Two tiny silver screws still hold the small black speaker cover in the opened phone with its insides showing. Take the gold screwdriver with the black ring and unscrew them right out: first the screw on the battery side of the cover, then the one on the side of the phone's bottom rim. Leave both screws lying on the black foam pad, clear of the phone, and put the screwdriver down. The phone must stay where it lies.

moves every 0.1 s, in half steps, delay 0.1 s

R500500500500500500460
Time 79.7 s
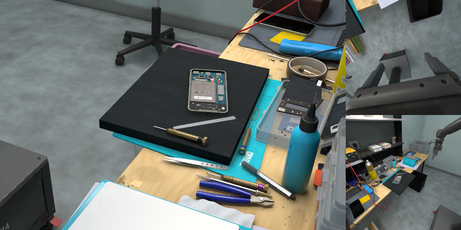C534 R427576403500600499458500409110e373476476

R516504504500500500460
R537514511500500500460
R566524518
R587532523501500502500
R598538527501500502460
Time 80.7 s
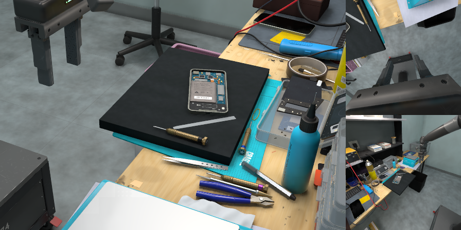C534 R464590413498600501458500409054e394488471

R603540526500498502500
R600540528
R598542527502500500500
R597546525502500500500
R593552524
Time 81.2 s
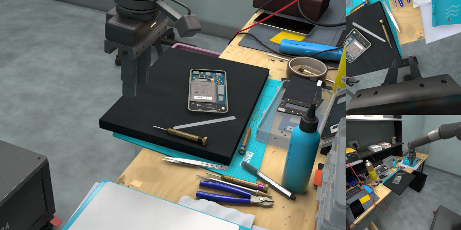C534 R491600420496600502459500409030e412505469

R587556523500500500500
R570550517
R552540514
R531522507
R513510505
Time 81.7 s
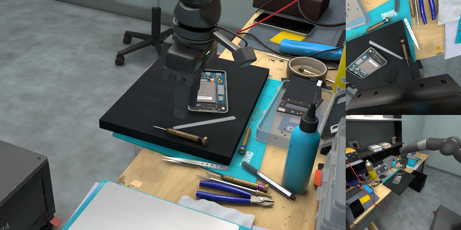C534 R511613426495600502459500409030e428529469

hold
hold
hold
hold
R508504492
R516510483500502500500
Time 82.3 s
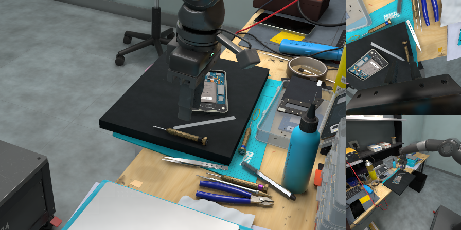C534 R511613426496600502459500409030e428529469

R524518475499506498500
R530522470497506495500
R530528470499506496500
R524530475499504498500
R514528485
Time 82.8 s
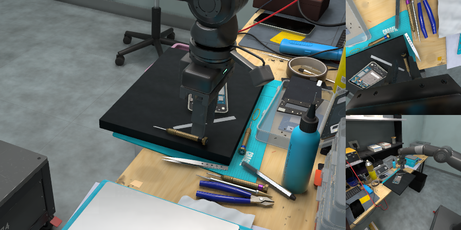C534 R518618419498600501455500411030e432544466

R507524496
R502518499
R500514500
hold
R500502500
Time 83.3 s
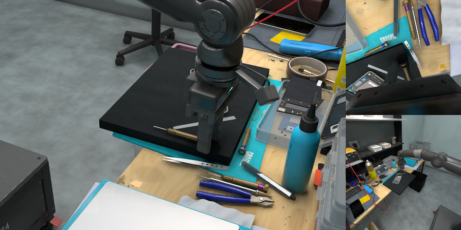C534 R520624418498600501455500411030e433553465

hold
hold
R500500500500500500497
hold
hold
R500498500500500500497
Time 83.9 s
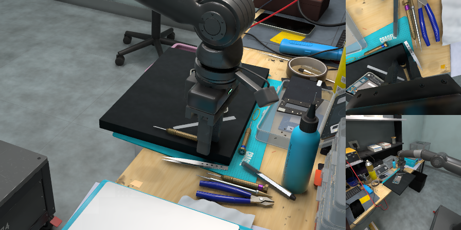C534 R520625418498600501455500411028e433553465

hold
R500500500500500500497
hold
R500500500500500500497
hold
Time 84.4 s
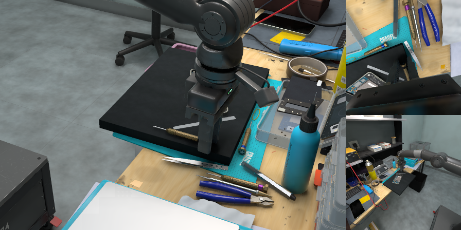C534 R520625418498600501455500411022e433554465

R500498500500500500497
hold
R500500500500500500497
hold
R500500500500500500497
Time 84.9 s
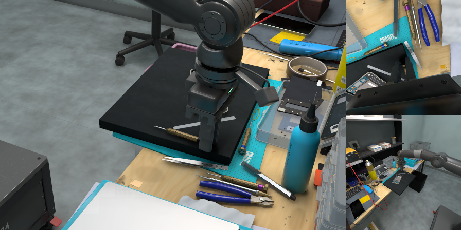C534 R520624418498600501455500411014e433554465

hold
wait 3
R507476497495500486500
R512452495488500474500
R514436493480500462500
R514444495476500455500
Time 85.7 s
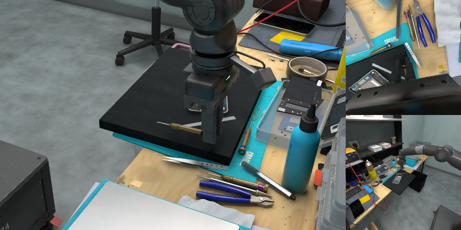C534 R522617416514599493455500411013e428533467

R511444496473502448500
R511448496473500448500
R507450497473500448500
R502454499472500446500
R498460501472500446500
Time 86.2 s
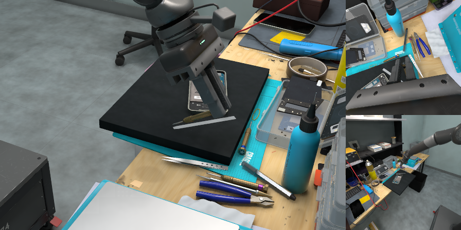C534 R524604416557576471455500411013e415506473

R495466503474500446500
R493476504473500448500
R491488504474500453500
R492496506481500460500
R493498504487500470500
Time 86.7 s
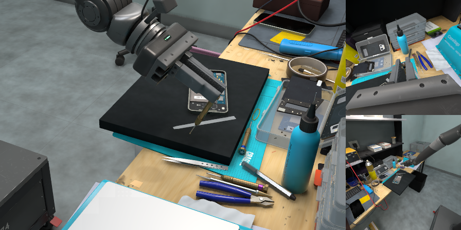C534 R522599417582540459455500411013e411502471

R496500501492500484500
hold
hold
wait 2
R500502500
R500506500
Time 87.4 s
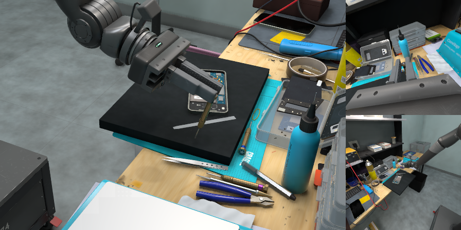C534 R521599417585530457455500411013e412505470

R500506500
R500504500
R500504500
hold
R500498500
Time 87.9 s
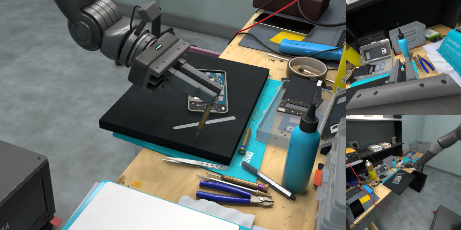C534 R521600417585529457455500411013e413506469

hold
hold
hold
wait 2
R500502500500500500496
R498504501498500500509
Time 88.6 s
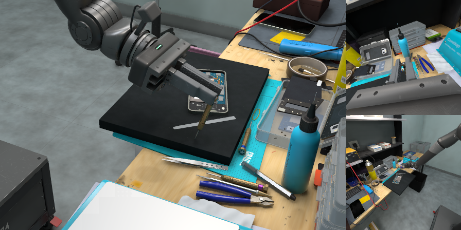C534 R521600417585530457455500411013e413506469

R488504505
R477504511
R472504514502500500509
R470504515501500502509
R467506517504500509500
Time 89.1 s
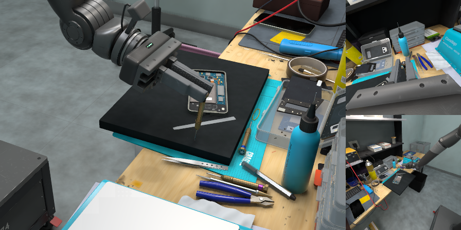C534 R516600420585529457455500411014e411503470

R465506518507500514500
R465508518508500516509
R467510517510500519500
R472510514513500524500
R476510513514500528500
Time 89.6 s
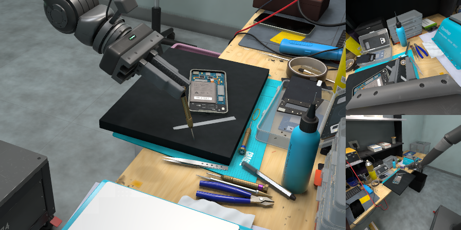C534 R508602424580543459455500411014e407497473

R479510511515500530500
R483512510517500533500
R484510508517500533500
R486510509517500533500
R488506505515500530500
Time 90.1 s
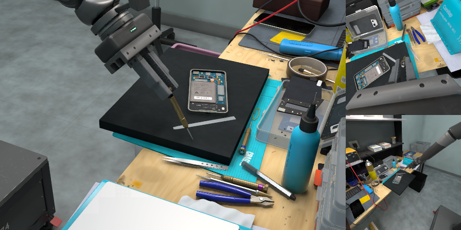C534 R503605427564569467455500411014e403492477

R491504504514500526500
R495502503508500516500
hold
hold
hold
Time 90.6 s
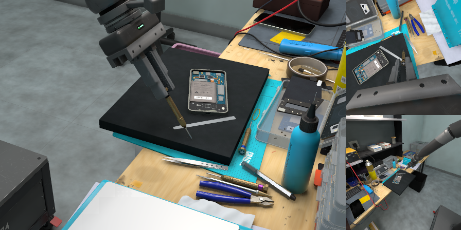C534 R501606427552581473455500411014e404492478

R503482507510514500507
R508468516522530501500
R517466525534554502500
R520476527542578506500
R524480530546588507500
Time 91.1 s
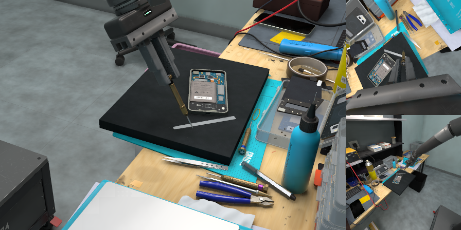C534 R503601431544587475431515430013e406491485

R522482528546590507500
R519486523548592507500
R519490523546592507507
R517494523535594506500
R516500528525598508500
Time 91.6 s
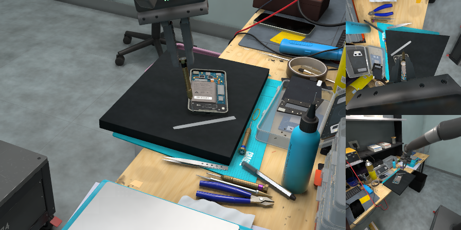C534 R509597438521597488404522514013e420499497

R515502530518600510500
R516504528518600510500
R515504524517598508500
R512506519517590508500
R508504516513572507500
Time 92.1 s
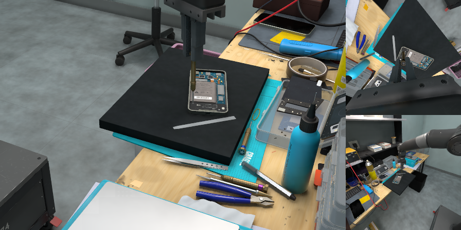C534 R513597446503600496459505591013e432514504

R504502509509552506500
R503500505505528503500
R500500500502510500500
hold
hold
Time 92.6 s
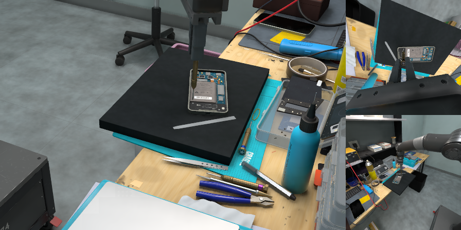C534 R514598447500600500483500598013e434517503

R500500500
R502504500
R502508500
R500508500
R500506500
R500504502
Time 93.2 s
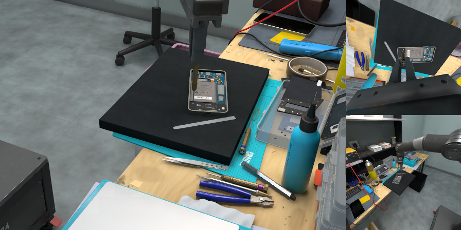C534 R514599447500600500482500598013e434518503

R500504500
R500502500
R500500500
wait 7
R500502500500492500500
R500502500500452500500
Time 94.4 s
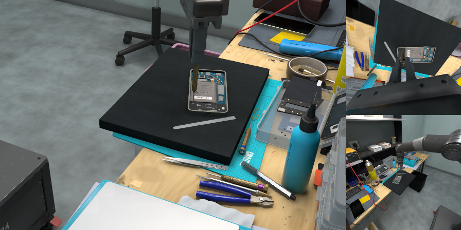C534 R514600447500600500480500598013e434518503

R500502500500408500500
R500502500502386499500
R500502500502380499500
R500502500500380500500
R500502500500380500500
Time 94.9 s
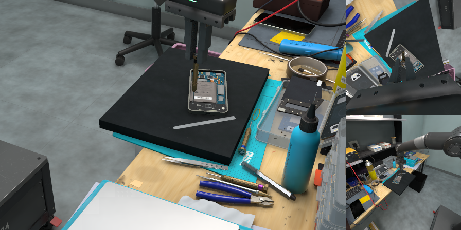C534 R514600447500600500412500548013e432515499

R500502498500382500500
R500502498502382499500
R500502498502380499500
R500502498500380498500
R500502500500382500500
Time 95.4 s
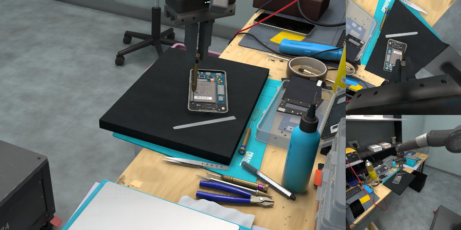C534 R514600447500600500424500435013e428513490

R500500500500382500500
R500500500500380500500
R500500500500380498500
R501500502500382498500
R502500500500382498500
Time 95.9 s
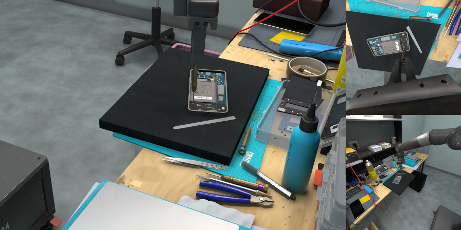C534 R514600447500600500523500403013e425512483

R500500502500382500500e492502480
R500500500500382500500e492502480
R500500502500382500500e491502477
R498500500500382498500e490502475
R498500501500380498500
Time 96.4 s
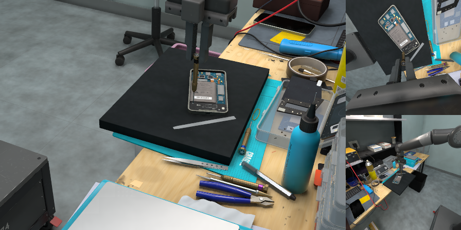C534 R514600448500600500594500466013e423513478

R498500501500380500500
R498500500500382500500
R500498500500390498500
R500490500500432498500
R500482500500482500500
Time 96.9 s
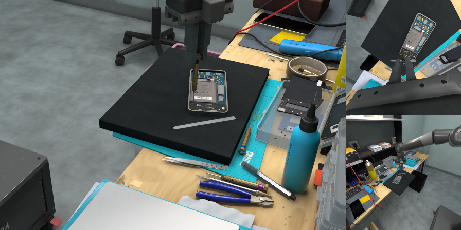C534 R514600448500600500576500565013e420514470

R500484500500544500500
R502494500500592500500
R502498500500614502500
R502500500500618502500
R500500500500618502500
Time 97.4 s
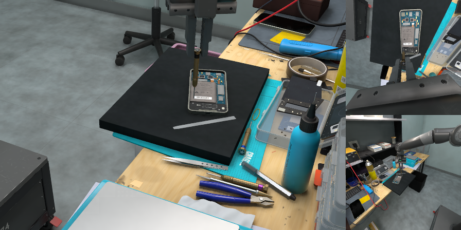C534 R514598448500600500600500506013e421512474

R500500500500618500500
R502498500500618500500
R500498498500618502500
R500500498500618502500
R500500498500620500500
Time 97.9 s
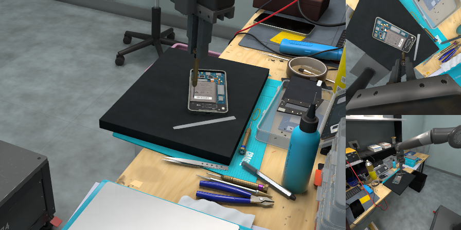C534 R514598448500600500542500409013e424512482

R500500498500620500500
R498500500500618502500
R498500500500618502500
R499498498500618500500
R499500498500618500500
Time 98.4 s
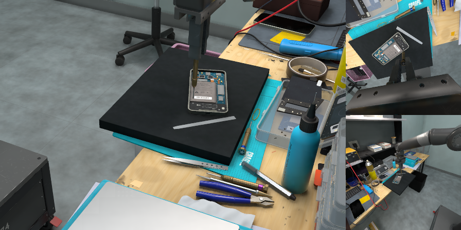C534 R514598447500600500447500416013e427512488

R498500500500618502500
R498500500500618502500
R500500500498618500500
R498500500498620500500
R498500501500620500500
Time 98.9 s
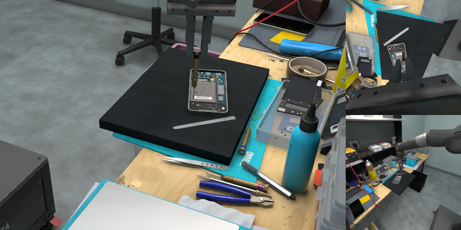C534 R514598447500600500400500509013e429513494

R498500501500618500500
R500500502500618502500
R500498502500618502500
R500500500500610500500e514514528
R498500500500570500500
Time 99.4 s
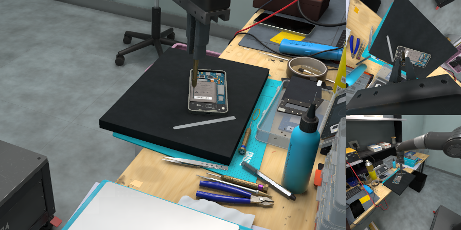C534 R514598447500600500471500596013e433516502

R500500502500526500500
hold
hold
R500506498
R502512499
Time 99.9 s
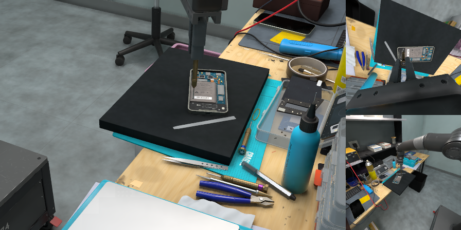C534 R514598448500600500482500598013e433517503

R502514499
R500510500
hold
hold
hold
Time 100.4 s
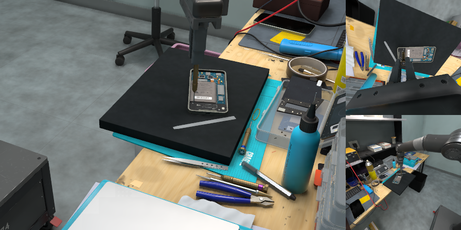C534 R514600447500600500482500598013e434518503

R500500500
R500496500
R498496501
hold
R500502500
R500506500
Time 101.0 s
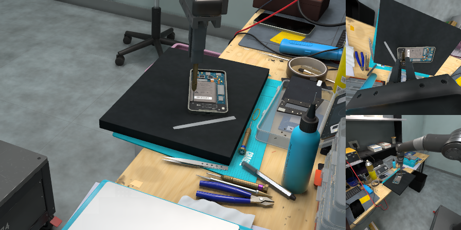C534 R514599447500600500482500598013e434517503

hold
hold
R500504500500452500500
R500504500500404500500
R500504500500384500500
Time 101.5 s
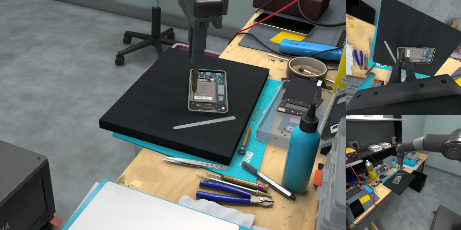C534 R514600447500600500469500595013e433517502

R500504498500380500500
R500504498502380500500
R500504498502380500500
R502504500500380498500
R502502500500380498500
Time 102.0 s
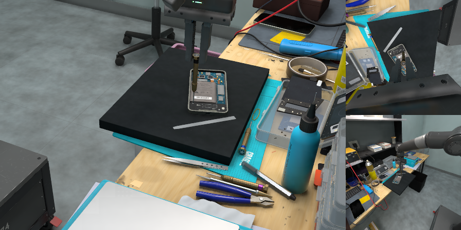C534 R514600447500600500400500507013e430514494

R500502500500380500500
R500502500500380500500
R500502500502380500500
R502502500502380500500
R502502500500380500500
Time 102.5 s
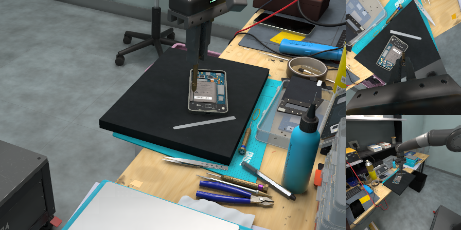C534 R514600447500600500440500420013e427513488

R500502502500380498500
R500502502500380498500
R500502502500382500500
R500502502500382500500
R500502500500380500500
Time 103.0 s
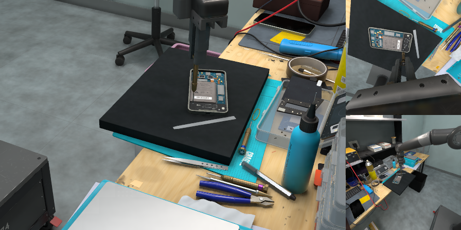C534 R514600447500600500544500410013e425513481

R500502500500380498500
R498500501500382498500
R498500501500382500500e491502479
R498500501500380500500e492506480
R498500500500380500500e491508475
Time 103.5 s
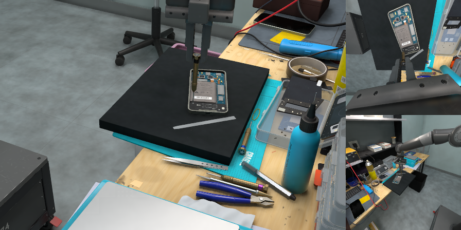C534 R514600448500600499600500509013e421513473

R498498500500390498500e490506475
R500490500502430499500
R500480500500482500500
R502484500500546500500
R502492500500594500500
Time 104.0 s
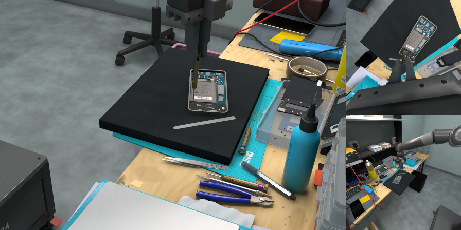C534 R514599448500600500576500566013e420514470

R500500500500614502500
R502500500500618502500
R502500500500618502500
R500498500500618500500
R500498498500618500500
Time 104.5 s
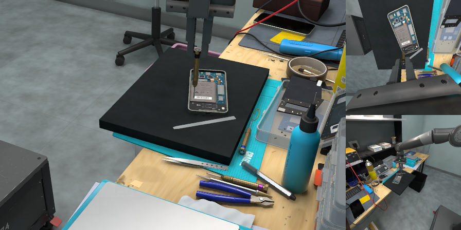C534 R514598448500600500596500473013e422512476

R500500498500618502500
R500500500500618502500
R500500498500618502500
R500498498500618500500
R500500500500618500500
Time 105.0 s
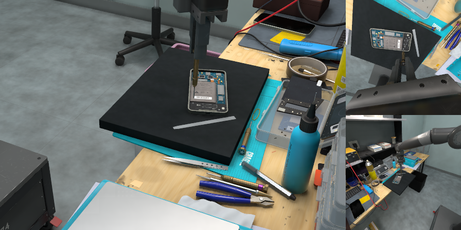C534 R515598447500600500510500400013e425512484

R498498500500618500500
R499500498500618502500
R499500498500620502500
R498500500500620502500
R498500500500618500500
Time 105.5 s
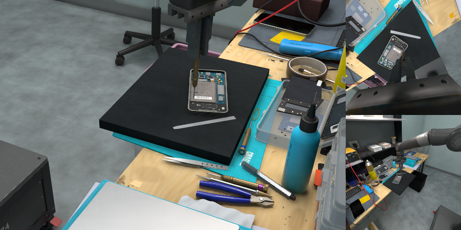C534 R514598447500600500422500437013e428512490

R498502500500618500500
R498500500500618502500
R500500502500618502500
R500500502498618501500
R498500500498618500500
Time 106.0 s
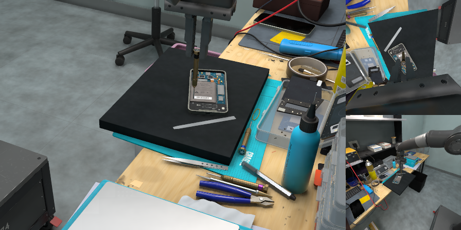C534 R514598447500600500409500541013e430514496

R498498501500618500500e513512530
R498498500500612500500
R501500502500570502500
R500500500500526500500
hold
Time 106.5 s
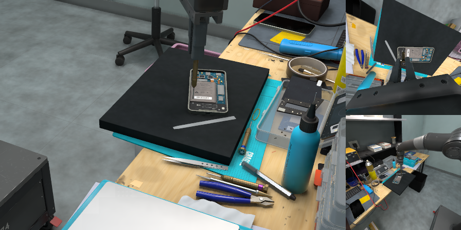C534 R514598447500600500480500598013e433517503

hold
R500506500500530502505
R502512500500556502500
R502514500500544500500
R500510500
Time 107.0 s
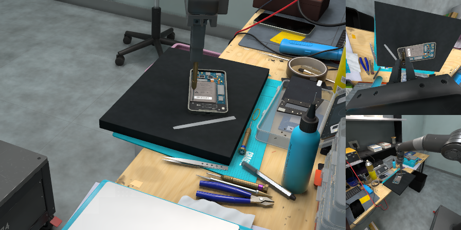C534 R514599448500600500507500600013e434519504

hold
hold
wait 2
R500502500500452500500
R500502500500406500500
R499504498500386500500
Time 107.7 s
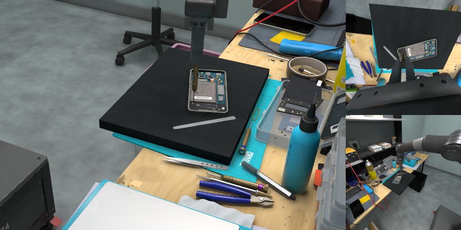C534 R514600447500600500487500599013e434517502

R499502498500384500500
R499502498500382498500
R500502500500382498500
R500502500500384500500
R500502500500386500500
